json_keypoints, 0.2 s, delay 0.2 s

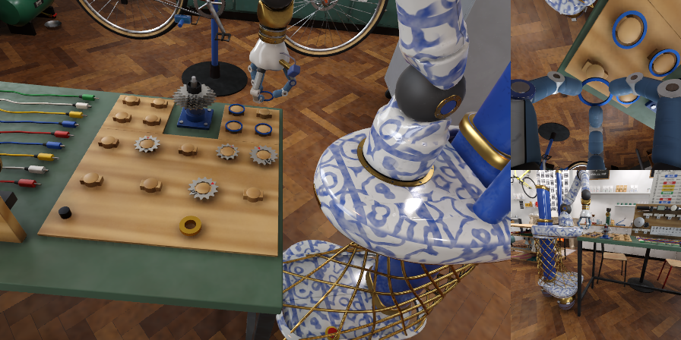R 304 -238 923, 0 0 -100, 100 -7 0, 35, tips 0 -26 133, 22 12 132, -21 12 132. Base. Camera 460 484 1401, -15 -69 -71, -99 13 8
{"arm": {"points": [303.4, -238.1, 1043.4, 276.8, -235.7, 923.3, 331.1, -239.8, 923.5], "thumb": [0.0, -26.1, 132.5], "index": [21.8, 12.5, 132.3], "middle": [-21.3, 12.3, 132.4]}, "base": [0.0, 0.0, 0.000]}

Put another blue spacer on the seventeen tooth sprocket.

{"arm": {"points": [344.4, -236.5, 1091.3, 327.1, -245.1, 971.2, 362.8, -227.1, 971.4], "thumb": [0.0, -21.2, 130.2], "index": [14.9, 8.6, 128.9], "middle": [-14.4, 8.4, 128.9]}}
